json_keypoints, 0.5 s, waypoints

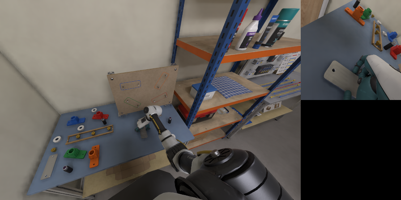R 467 -208 821, 0 0 -100, 26 97 0, 27, tips 17 18 107, 17 77 108, 7 44 65, -9 40 58, -21 39 53. Base. Head -30 42. Camera 65 -45 1544, 64 -37 -67, -50 -87 0
{"arm": {"points": [466.7, -207.4, 940.8, 460.5, -230.6, 820.9, 472.5, -185.1, 820.7], "thumb": [16.8, 18.1, 107.5], "index": [16.8, 76.8, 108.0], "middle": [6.6, 43.6, 64.8], "ring": [-9.5, 40.0, 58.3], "little": [-21.1, 39.5, 52.7]}, "base": [0.0, 0.0, 0.000], "head": [-0.521, 0.732]}

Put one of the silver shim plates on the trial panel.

{"arm": {"points": [461.4, -208.5, 978.6, 465.4, -228.9, 859.3, 472.6, -197.2, 858.5], "thumb": [17.2, 34.5, 102.2], "index": [19.1, 59.7, 101.9], "middle": [6.6, 44.6, 62.4], "ring": [-10.5, 41.2, 57.1], "little": [-21.0, 40.3, 51.8]}}
